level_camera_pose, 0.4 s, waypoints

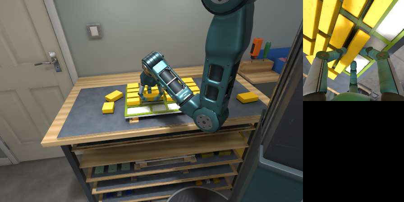R -29 429 687, -7 98 20, 10 21 -97, 38, tips 0 -28 153, 24 14 153, -23 13 152. Base. Camera 1404, -3 55 83, 100 5 0
R493607422493598520510521403038t500500500i500500500m500500500 B500500500

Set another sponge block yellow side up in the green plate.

R493610422493598521511522403024t500510497i495495498m507499498
